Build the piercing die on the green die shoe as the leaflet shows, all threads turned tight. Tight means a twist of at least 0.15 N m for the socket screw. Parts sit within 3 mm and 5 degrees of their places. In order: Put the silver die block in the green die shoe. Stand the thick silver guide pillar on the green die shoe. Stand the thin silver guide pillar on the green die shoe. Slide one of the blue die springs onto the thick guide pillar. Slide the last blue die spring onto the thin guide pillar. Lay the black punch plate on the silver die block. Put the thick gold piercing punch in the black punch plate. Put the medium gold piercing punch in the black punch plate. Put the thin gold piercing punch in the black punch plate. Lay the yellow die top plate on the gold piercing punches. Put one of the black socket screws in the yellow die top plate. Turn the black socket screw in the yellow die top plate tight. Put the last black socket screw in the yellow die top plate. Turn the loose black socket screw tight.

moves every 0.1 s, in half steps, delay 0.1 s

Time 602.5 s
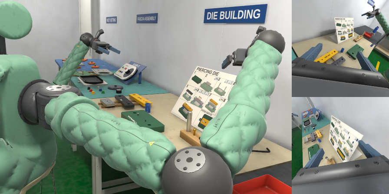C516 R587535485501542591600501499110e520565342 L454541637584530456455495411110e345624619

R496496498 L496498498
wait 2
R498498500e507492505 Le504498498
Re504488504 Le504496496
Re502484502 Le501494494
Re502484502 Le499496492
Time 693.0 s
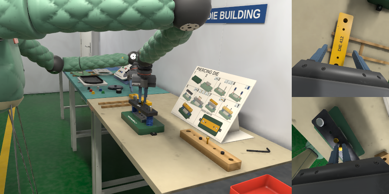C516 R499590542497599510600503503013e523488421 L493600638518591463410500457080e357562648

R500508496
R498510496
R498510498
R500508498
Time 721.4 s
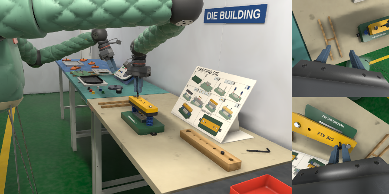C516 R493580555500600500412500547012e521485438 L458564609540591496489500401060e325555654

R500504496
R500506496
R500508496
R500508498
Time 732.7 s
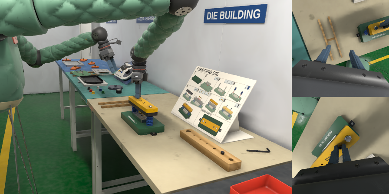C516 R493587554500600499531501595012e519477443 L458564609540591495489500401060e325555654

R498496498502614500500e497496512
R498496500502614500500
R498496500500614500500e496494518
R498496500500618500500
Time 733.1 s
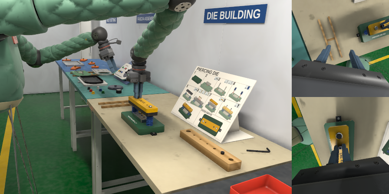C516 R493587554500600499595501533012e518473445 L458564609540591495489500401060e325555654

R498496500502616498500
R500498500502616498500e497496512
R500498500502612500500
R500496500500616500500e494490521
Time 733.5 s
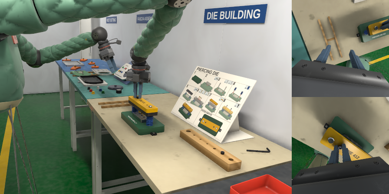C516 R493587554500600499592500461012e518471446 L458564609540591495489500401060e325555654

R500498500500614498500
R500498500500616498500
R500498500502614498500
R502498500502612498500e494490519
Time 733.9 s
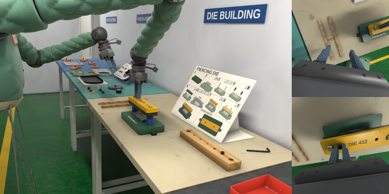C516 R493587554500600499525499403012e516467448 L458564609540591495489500401060e325555654

R502498500500616498500
R502498498500616498500e490482523
R502498498500616498500
R502498498500616498500
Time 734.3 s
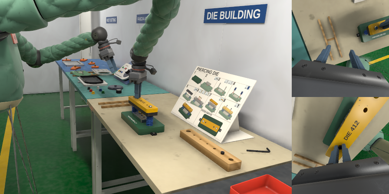C516 R493587555500600499445499417012e514462451 L458564609540591495489500401060e325555654

R502498498500606498500
R500496498502568500500
R500496498502528500500
Re499504512
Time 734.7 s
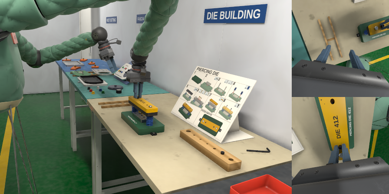C516 R493587555499600500411499454012e513459453 L458564609540591495489500401060e325555654

hold
hold
R500496498500456498510
R500496498500412498506
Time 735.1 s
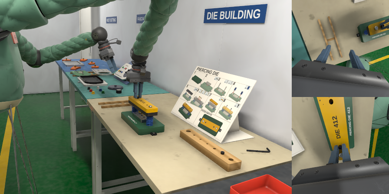C516 R493587555500600500412499452012e513458453 L458564609540591495489500401060e325555653

R500496498500394500500
R500498498500390500500e512536495
R500498496500392500500
R500498496502390500500
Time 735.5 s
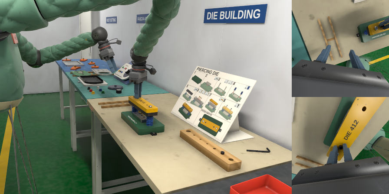C516 R493587555500600499468499405018e515463451 L458564609540591495489500401060e325555653

R498498496500390500500e510532495
R498498496500394500500
R500496498500394500500e506526501
R500498498500392502500
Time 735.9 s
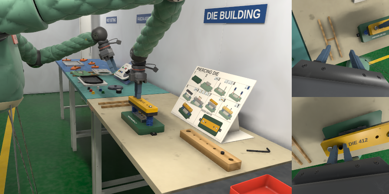C516 R493587555500600499553499415018e517468448 L458564609540591495489500401060e325555654

R498498498500392502500
R498498496500394500500e506524499
R500496496502390500500
R498496498502390500500e504522502
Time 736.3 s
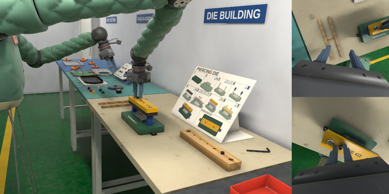C516 R493587555500600500597500476018e518472446 L458564609540591495489500401060e325555654

R498498496500392500500
R498498498500392500500 L500496498
R500498498500392500500e504524504
R502498498500392500500
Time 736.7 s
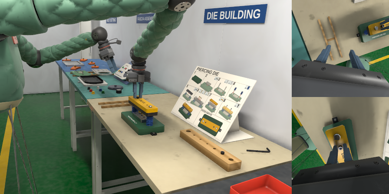C516 R493587555500600500590500543018e519474445 L458564609540591495489500401060e325555654

R500496496500394500500e503520506
R498498496500392500500
R498496496500390500500e502518504
R500498496500390502500
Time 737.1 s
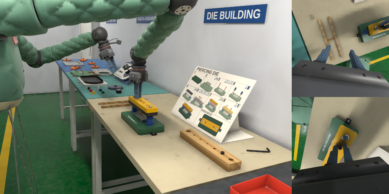C516 R493587555500600500534500594018e519476444 L458564609540591495489500401060e325555654

R500496498500394502500e502516504
R500498498500392500500
R498496498500392500500
R498498496500392500500e503522506
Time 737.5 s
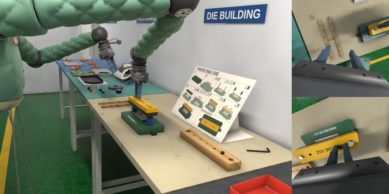C516 R493587555500600499450500587018e520479443 L458564609540591495489500401060e325555654

R498498498500392500500
R498498498500392500500e501512508
R500498498500392500500
R500496498500408500482
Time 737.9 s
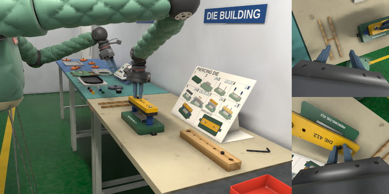C516 R493587555500600499406500535018e520480442 L458564609540591495489500401060e325555654

R498498496500482500500
R500498496500562500500e499502510
R500498496500606500500
R498498496500614500500
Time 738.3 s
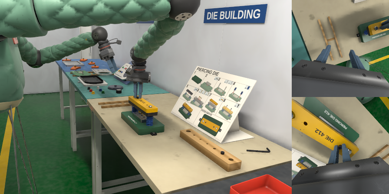C516 R493587555500600499412500547012e520480442 L458564609540591495489500401060e325555654

R498498496500616500500e499500510
R498498496500616500500
R498498496500614500500
R498498498500614498500e498500516
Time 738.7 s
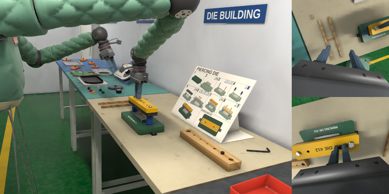C516 R493587555500600500465500594012e520479443 L459564609540591495489500401060e325555654

R498498498500616498500
R498498498500616500500e497496514
R498498498502616500500
R498498498502614500500e497496512
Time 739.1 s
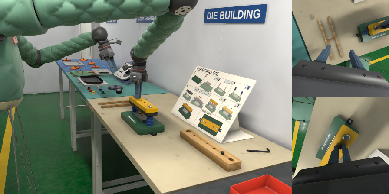C516 R493587554500600499547501588012e519477444 L459564609540591495489500401060e325555654

R498498500500612500500
R498498500500614500500
R498498500502614498500e497498514
R498498500502614498500
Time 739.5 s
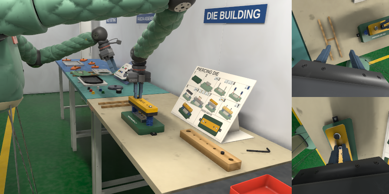C516 R493588554500600499599500517012e518474445 L458564609540591495489500401060e325555654

R500498500502616500500e496494517
R500498500502616500500
R500498500502614498500
R500498500500616498500e496492517
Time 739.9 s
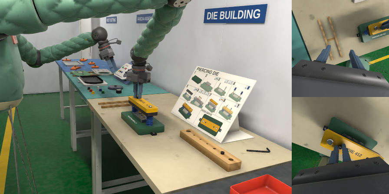C516 R493588554500600500579500438012e518471446 L458564609540591495489500401060e325555654

R500498500500614498500
R502498500500614498500
R502498500500616498500e494490521
R502498500500614498500
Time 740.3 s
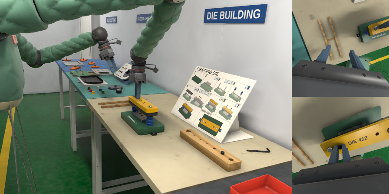C516 R492588554499600499508499400012e516467449 L458564609540591495489500401060e325555654

R502498500500614498500e492486523
R502498498500616498500
R502498498500616498500e490484523
R502498498500608498500
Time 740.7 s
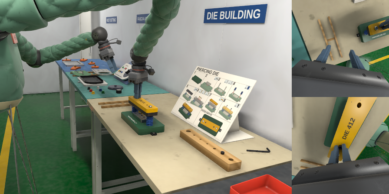C516 R493588555500600499441499419012e515463451 L458564609540591495489500401060e325555653

R502498498500572498500
hold
hold
hold
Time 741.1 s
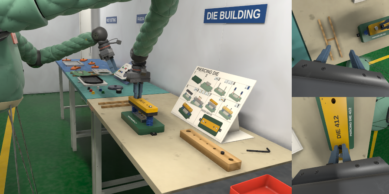C516 R493588555500600499413499451012e513460453 L458564609540591495489500401060e325555654

R502498496502456500510
R502498496502414500506e510528495
R500498496500392500500
R498496498500390500500
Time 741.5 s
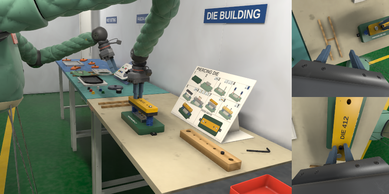C516 R493588555500600500438499421019e514462451 L459564609540591495489500401060e325555654

R498496498502392500500
R500498496502392500500e508530499
R500498496500392500500
R500496498500392500500
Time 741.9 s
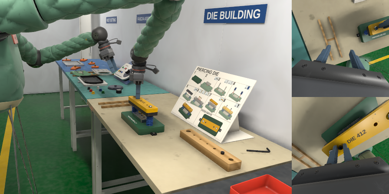C516 R493588555500600499521500402018e516467448 L458564609540591495489500401060e325555654

R498498498500390500500
R500498498502394500500e506526499
R500498496502394500500
R500496496500392500500
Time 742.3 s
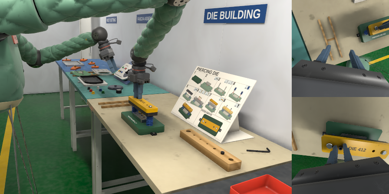C516 R493588555500600500584500445018e518471446 L459564609540591495489500401060e325555654

R498496498500392500500e504524504
R498498498500390500500
R498498498500394500500
R498498496500392500500e504524504
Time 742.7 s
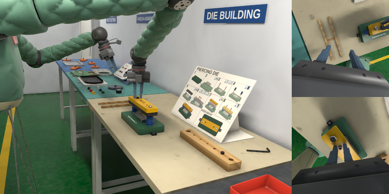C516 R493588555500600499598500520018e519474445 L458564609540591495489500401060e325555654

R500496496500392500500
R500496496500392500500e503520506
R500498498500394502500
R500498498500392502500e503522506
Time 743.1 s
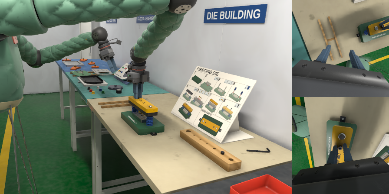C516 R493588555500600499564500577018e519476444 L458564609540591495489500401060e325555654

R500498496500394500500
R498496498502394500500e502518504
R498498498500392500500
R498498496500392500500e501518510
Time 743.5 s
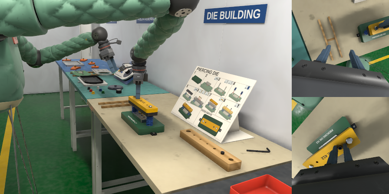C516 R493588555500600500492500600018e520478443 L459564609540591495489500401060e325555654

R498498496500392500500
R500496498500392500500
R500498498500394500500e502516504
R500498498500392500500
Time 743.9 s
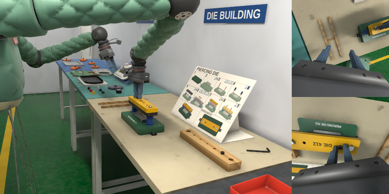C516 R493588555500600500424500565018e520480442 L458564609540591495489500401060e325555654

R498496496500392500500
R498496496500406500482e501514508
R500496496500480500500
R500498498500564500500
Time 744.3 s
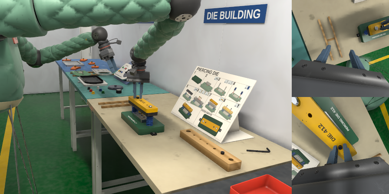C516 R493588555500600500400500503018e520481442 L459564609540591495489500401060e325555654

R500498498500606500500e499502510
R500498498500614500500
R500498498500616500500e497498514
R500498498500614500500
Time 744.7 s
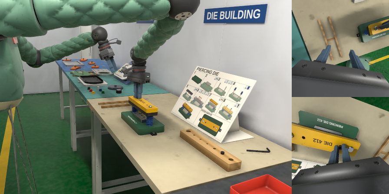C516 R493588555500600499436500576012e520480443 L458564609540591495489500401060e325555654

R500498498500614498500
R500498498500618498500e498500516
R498498498500614498500
R498498498500614500500e497498514
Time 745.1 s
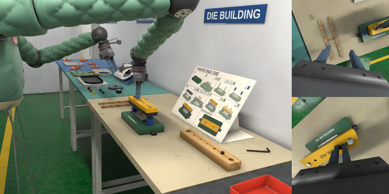C516 R493588554500600499513501599012e520478443 L459564609540591495489500401060e325555654

R500498498502614500500
R500498498502614498500e497498514
R500498498500614498500
R500498500500616500500e497496514
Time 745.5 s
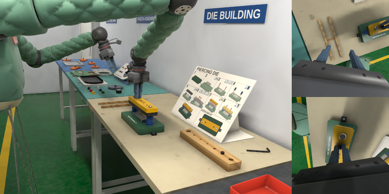C516 R493588554500600499581501559012e519476444 L458564609540591495489500401060e325555654

R500498500502616500500
R500498498502616498500
R500498498502614498500e496496517
R500498500500614498500
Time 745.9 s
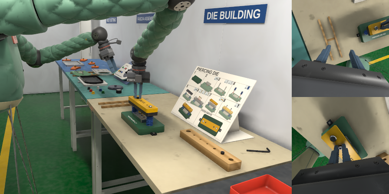C516 R493588554500600500598500479012e518473445 L458564609540591495489500401060e325555654

R500498500500614498500e496492518
R500498500500614498500
R500498498502616498500e496494517
R500498498502614498500e494490519
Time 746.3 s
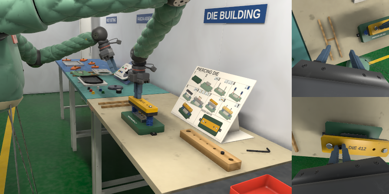C516 R493588554500600499551500414012e517470447 L458564609540591495489500401060e325555653

R500498498500614498500
R500498498500614500500e494490519
R500498498500614500500
R500498498500616498500
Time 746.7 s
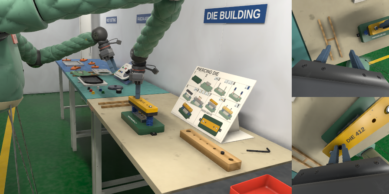C516 R493588554499600500471499404012e516465449 L458564609540591495489500401060e325555654

R500498498500614498500
R500498498500608498500e491488527
R500498498500568500500
R500498498500528500500
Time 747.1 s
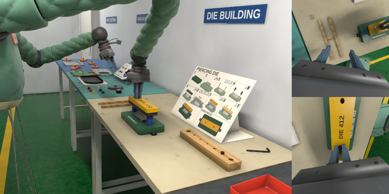C516 R493588555500600499417499445012e514461452 L458564609540591495489500401060e325555654

hold
hold
R500498498502454500510
R500498498502408500507
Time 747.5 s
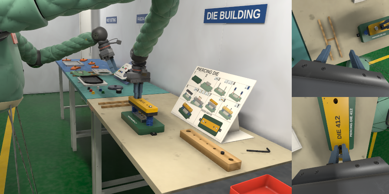C516 R493588555500600499421500439012e514462451 L458564609540591495489500401060e325555654

R500498498500386500500e510532497
R500498498500388500500
R498498498500388500500
R498498496500386500500e510534495
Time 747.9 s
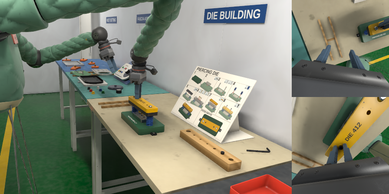C516 R493588555500600499490499400019e516467449 L459564609540591495489500401060e325555654

R498498496502388500500
R498498496500386500500e508528497
R500498496500388500500
R500496498500386500500e506526501
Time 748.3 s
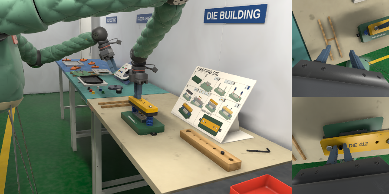C516 R493588555500600499565499424019e518470447 L458564609540591495489500401060e325555654

R500498498500386502500
R498496498500386500500e504524504
R498498496500390500500
R498496498500386500500e503520506
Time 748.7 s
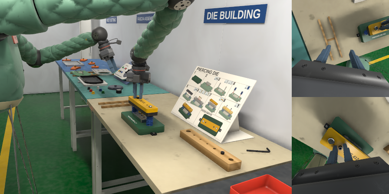C516 R493588555500600499599500485019e518473446 L459564609540591495489500401060e325555654

R500498498500386502500
R500498498500386502500e504522502
R500498496500388500500
R500498496502388500500
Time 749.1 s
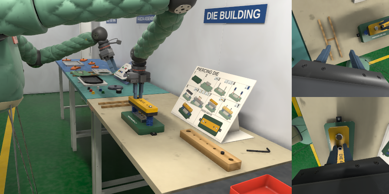C516 R493588555500600499572500570019e519476444 L459564609540591495489500401060e325555654

R498498496502388500500e502520504
R500496498500388500500
R498496498500388500500
R498498498500388500500e503522506
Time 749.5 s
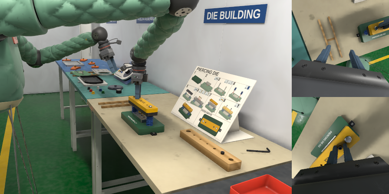C516 R493588555500600500500500600019e520479443 L458564609540591495489500401060e325555654

R500498496500386500500
R500498498500388500500e501514508
R500498496500386500500
R498496498500396500500
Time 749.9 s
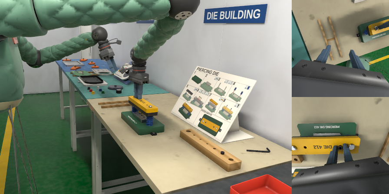C516 R493588555500600500427500569019e520480442 L459564609540591495489500401060e325555654

R498496496500432500500
R500496498500474500500
hold
R498498498
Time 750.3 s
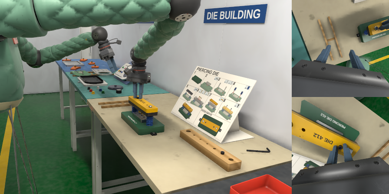C516 R493588555500600500410500543019e520481442 L459564609540591495489500401060e325555654

R498498496
hold
hold
R500498496
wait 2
R498496496
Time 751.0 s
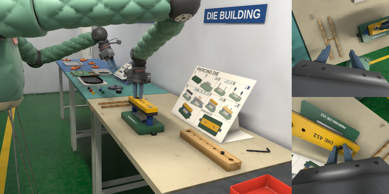C516 R493588554500600500410500543019e520481442 L459564609540591495489500401060e325555654

hold
R500496496500526500482e499500510
R500498498500570500500
R500498498500602500500
R500498498500612500500e497498514
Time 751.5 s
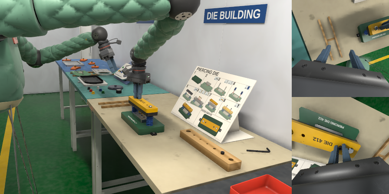C516 R493588554500600500422500562012e520480442 L458564609540591495489500401060e325555654

R500498498500616498500
R500498498500614498500
R500498496500614498500
R502498496500616500500e499502510
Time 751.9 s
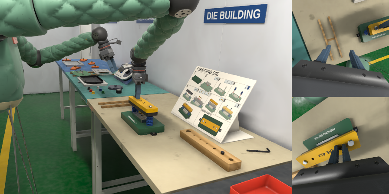C516 R493588554500600500502500600012e520479443 L458564609540591495489500401060e325555654

R502498496500614500500
R500498496500612498500e497496514
R500498496500616498500
R500498496500614498500e496492518
